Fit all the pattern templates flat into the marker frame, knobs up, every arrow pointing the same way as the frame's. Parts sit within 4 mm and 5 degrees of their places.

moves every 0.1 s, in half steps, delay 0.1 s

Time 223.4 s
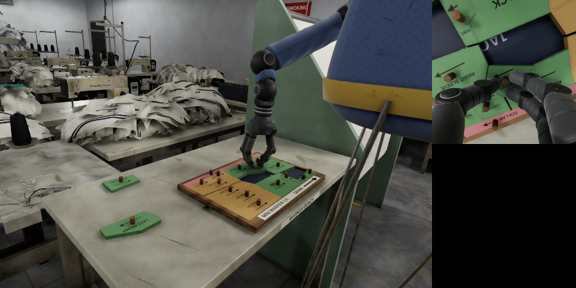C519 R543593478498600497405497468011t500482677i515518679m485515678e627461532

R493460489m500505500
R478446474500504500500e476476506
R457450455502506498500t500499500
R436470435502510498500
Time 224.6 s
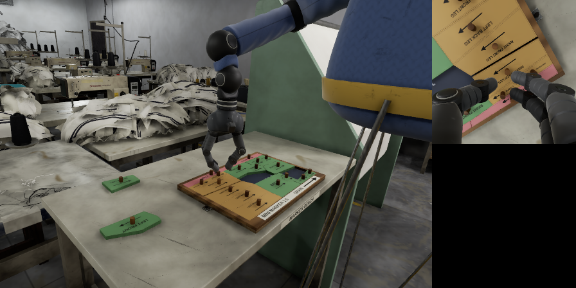C519 R507583443499600499401499487020t500478677i515520678m485521678e572461526

R423496424500514500500e389490452
R425496423500514500500e401506447
R425498421500512500500e406510443
R425498421500512500500e396478439
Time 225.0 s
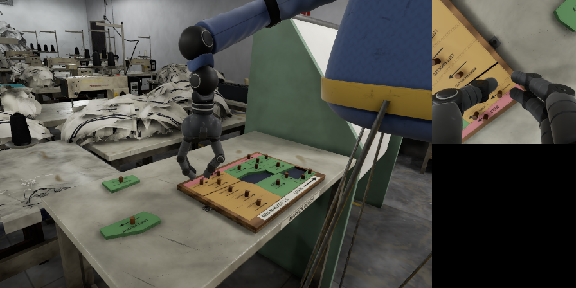C519 R490583427499600499400499497020t500478677i515520678m485521678e546459515

R423498422500512500500e398476433
R421496422502512500500e413496432
R425498421500512500500e426514433
R427498423500512500500e432514433
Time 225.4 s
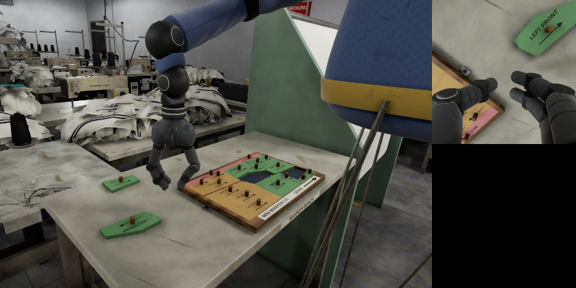C519 R473583410500600500400500506020t500478677i515520678m485521678e524457499

R427504425500512502500e437520429
R427514425502512502500e439524426
R440522438500510500500e452526435
R461522457500506500500
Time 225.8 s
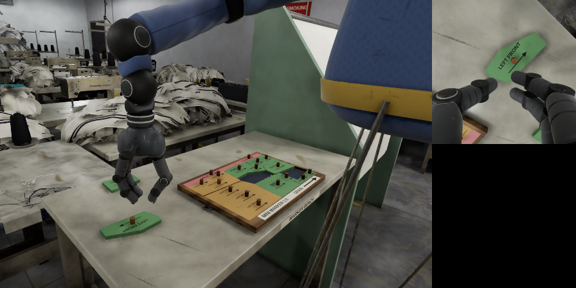C519 R457585395500600500401500515020t500478677i515520678m485521678e509460483

R481514481
hold
hold
R502498498
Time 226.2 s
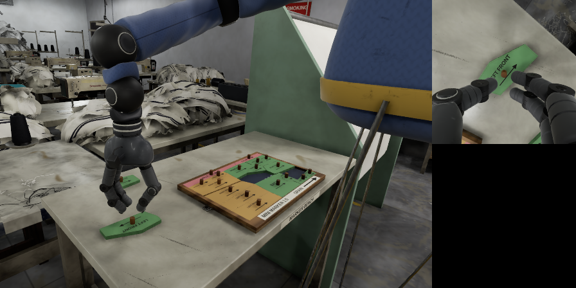C519 R454588391501600500401501517020t500478677i515520678m485521678e505463477

hold
hold
hold
hold
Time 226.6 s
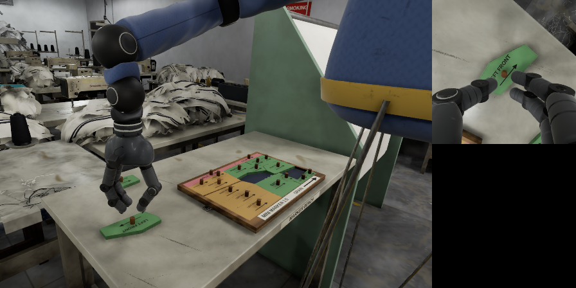C519 R454588391500600500401500517020t500478677i515520678m485521678e505463477

hold
R500508498
R500518498t500504500i500497500m500496500
R502526498t500503499i500499500m500499500
R502528498t500504498i500498499m500498499
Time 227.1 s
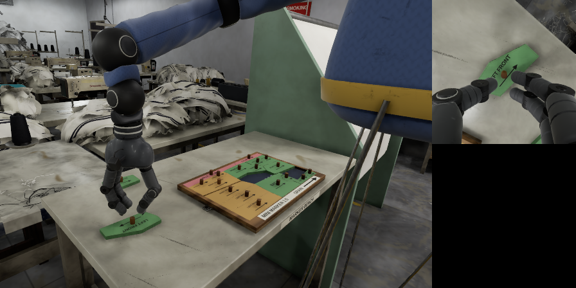C519 R454590391500600500401500517019t500479677i515520678m485520678e505465477

R500522498t500501500i500501500m500500501
R498514498t500503500i500498500m500498500
R500506496i500498500
Rt500500501i500498501m500498500
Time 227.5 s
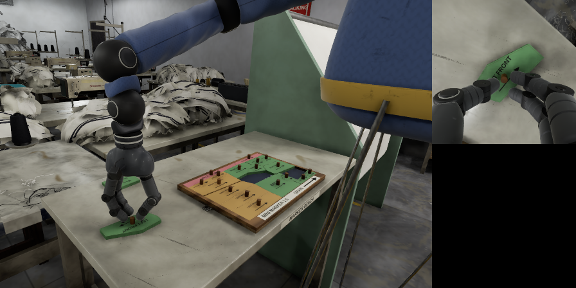C519 R454595391500600500401500517014t500482676i515519677m485519678e505468476

Rt500501500i500499500m500498500
R500498498t500503500i500497500m500497500
Rt500505500i500495500m500495500
hold
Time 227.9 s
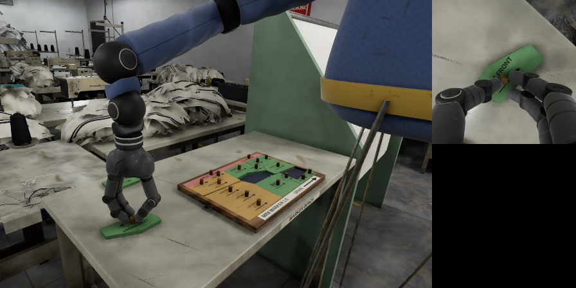C519 R454595391500600500401500517010t500484676i515517678m485516678e506469476

Rt500501500i500499500m500495500
Rt500499500i500501500m500495500
Rm500495500
Rt500502499i500498499m500500499
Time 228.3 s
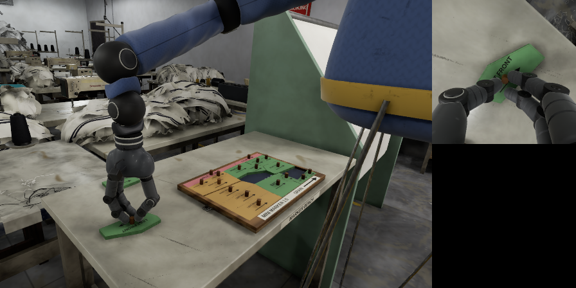C519 R454595391500600500401500517004t500486677i515515678m485510678e506468476

Rt500505499i500495499m500499499
hold
R500492498t500504499
R500486498
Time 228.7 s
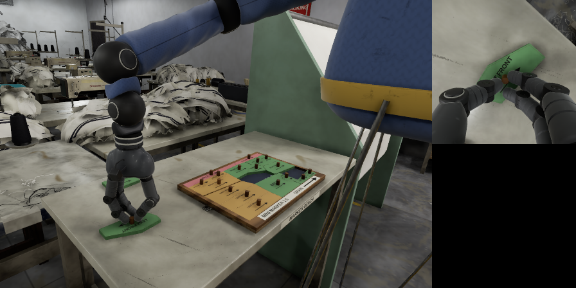C519 R454595391500600500401500517002t500487677i515515678m485509677e506469476

R500472498i500495498m500499500
R500462498e496474506
R500460498e496472506
R502466496e498478506
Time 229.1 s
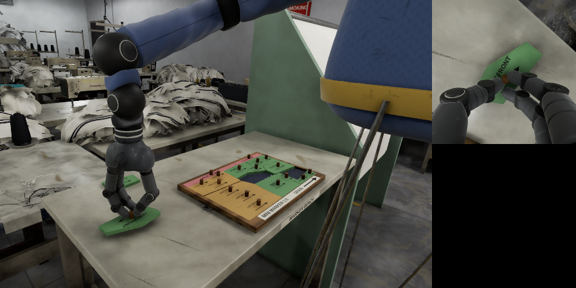C519 R454590391500600500401500517001t500488677i515515679m485508677e505465477

R502480496
R500492498
hold
hold
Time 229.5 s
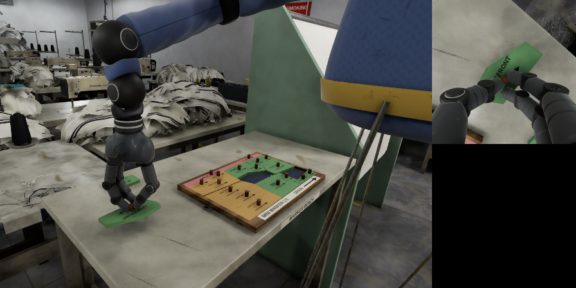C519 R454586391500600500401500517001t500488677i515514678m485507677e505462478

R504484500500498500500
R510472505500492500500
R519472513500480500500
R529480520500470500500
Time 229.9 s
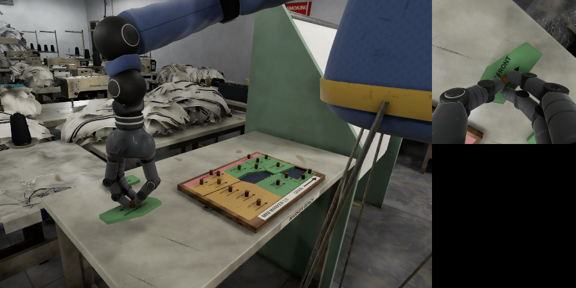C519 R455583392500600500401500514001t500488677i515514678m485507677e505460479

R534488524500464500500
R536494527502462500500
R538498527500462500500e520480527
R538498527500462498500
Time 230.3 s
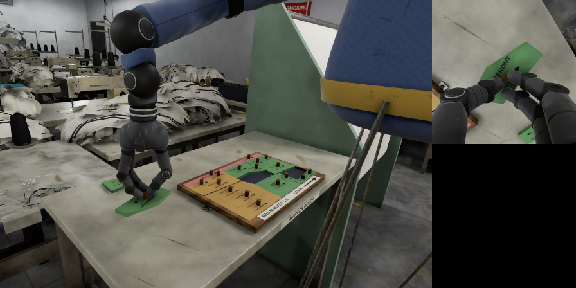C519 R462581397499600500401500489001t500488677i515514678m485507677e509456485

R536498527500462498500
R536498527500462500500
R538498525500462500500
R538498527500462498500
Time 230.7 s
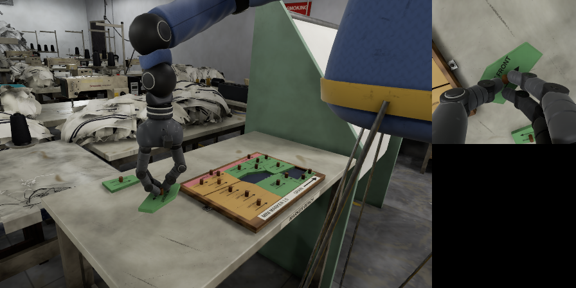C519 R470581404500600500408500461001t500488677i515514678m485507677e514452492

R538498527500462498500e524484526
R536498527500464500500e524478526
R536496525500464500500e528484528
R536498527500462500500e530486528
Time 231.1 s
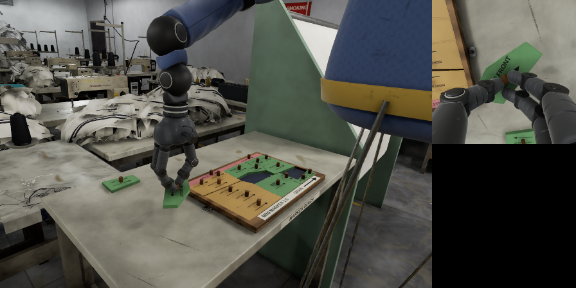C519 R478581410500600500422500437001t500488677i515514678m485507677e520448497

R536498527500462500500
R536498527500462498500
R538498527502462498500
R536498527502462500500
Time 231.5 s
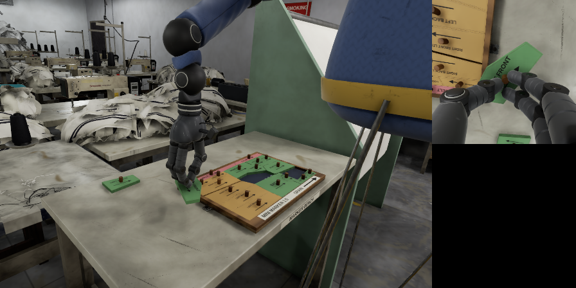C519 R486581416500600500443500418001t500488677i515514678m485507677e526445503

R538498525500462500500
R538498527500462500500e534484526
R536496527500462500500e534482526
R536498527500464498500e534484526
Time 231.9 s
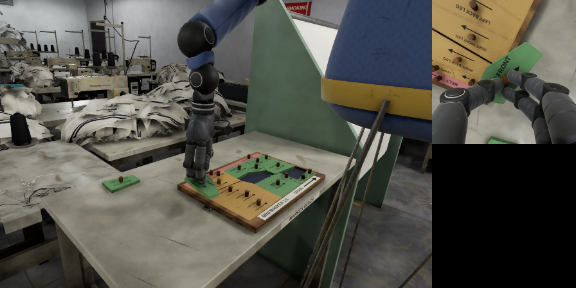C519 R494581422500600500469500405001t500488677i515514678m485507677e532442508

R536498525500464498500e534488524
R536498527500462500500e540488527
R538498525500462500500e540488527
R538496527500462500500e540484525
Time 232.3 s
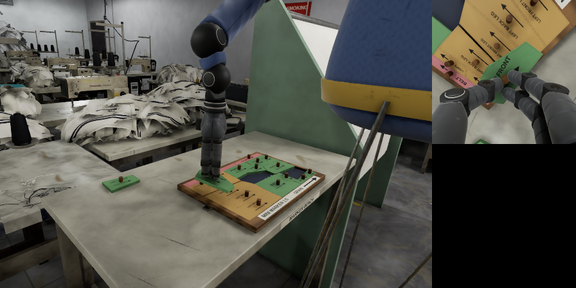C519 R502581429500600500497500400001t500488677i515514678m485507677e539439513

R536498527502462500500e539490523
R534496526502462500500e541492523
R538498525500462498500e552502530
R538498527500462498500e570520537
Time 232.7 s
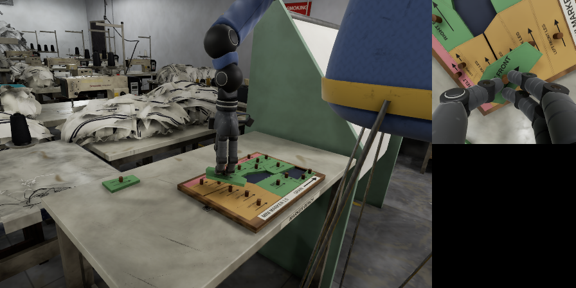C519 R510581435500600500526500403001t500488677i515514678m485507677e547436518

R538498527500464500500e570518533
R538500527500464500500e560504528
R534496526502462500500
R534496524502462500500e564510527
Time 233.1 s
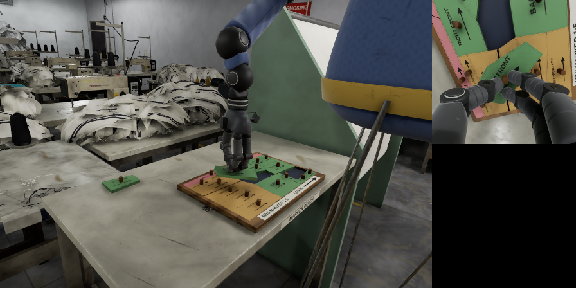C519 R518581441500600499551500414001t500488677i515514678m485507677e560439524

R536496525500462500500e580526526
R538500527500462500500
R538498527500462500500
R536496527502462500500
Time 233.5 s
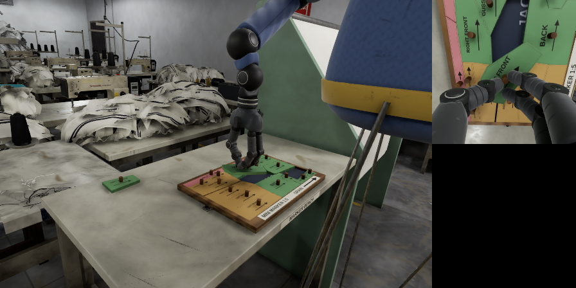C519 R526581447500600500574500432001t500488677i515514678m485507677e573441529

R536498525502462500500e577518517
R536500525500464498500e585526518
R536502527500464500500
R532506524502466500500
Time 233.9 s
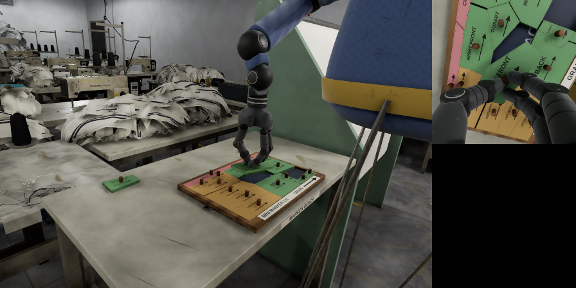C519 R534581454500600500590500456001t500488677i515514678m485507677e588443532

R523522516502476500500
R514538507500486500500
R504534500
R500520498
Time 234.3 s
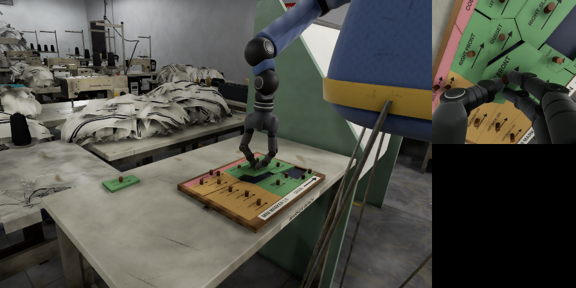C519 R539586458500600500596500473001t500488677i515514678m485507677e595446533

R500508498
hold
hold
hold
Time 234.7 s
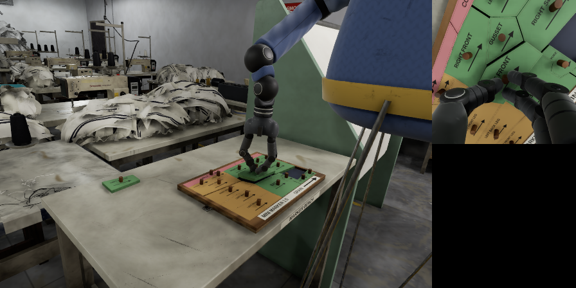C519 R539589458500600500596500474001t500488677i515514678m485507677e596449533

hold
hold
R498500498500500496500
R498502498500500494500
R498502496
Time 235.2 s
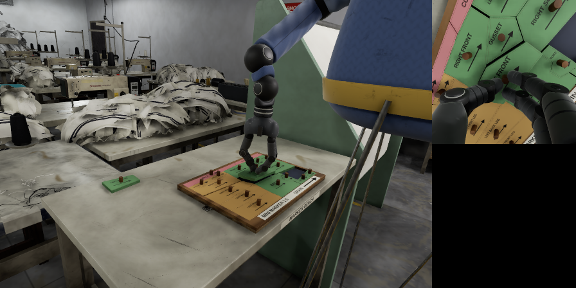C519 R539589458501600500596499474001t500488677i515514678m485507677e595449533

R500504496
R500508498
R500510498e498502498
R500510498e500504498
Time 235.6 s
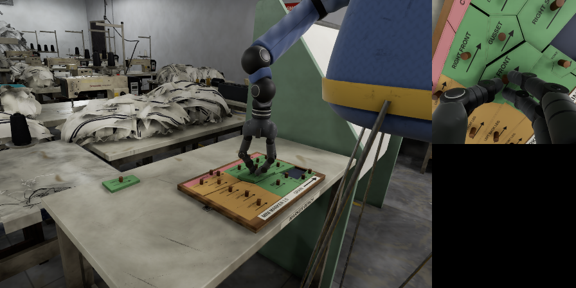C519 R539591458502600500596498474001t500488677i515514678m485507677e593450532

R498510498
R500506496
hold
hold
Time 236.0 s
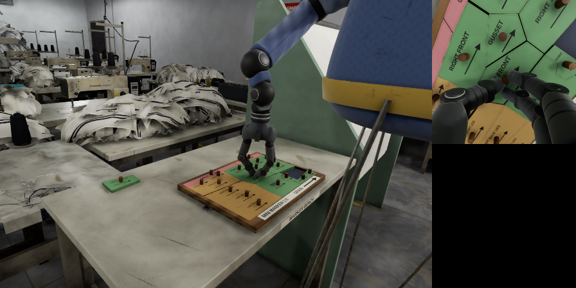C519 R539593458502600500596498474001t500488676i515514678m485507677e592450532

Rt500502499
Rt500501500i500499500
Rt500499500i500501500m500501500
Rt500498500i500502500m500503500
Rt500496500i500504500m500504500
Rt500496500i500504500m500505500
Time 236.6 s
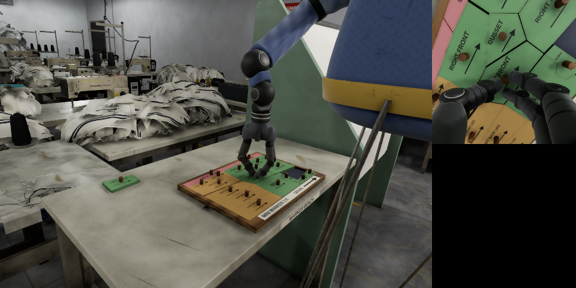C519 R539593458502600500596498474003t500486677i515516679m485508677e592451532

Ri500502500m500505500
Rt500498500i500499500m500505501
R500496498t500496500i500501500m500507501
R500484498t500495500i500502500m500506501
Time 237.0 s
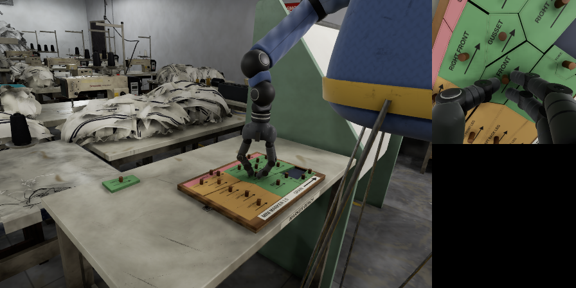C519 R539593458502600500596498474011t500483677i515519679m485514677e592451532

R496470496502498500500
R480454493t500498500m500503500
R457446491500498500500
R427458487500494500500e439470490
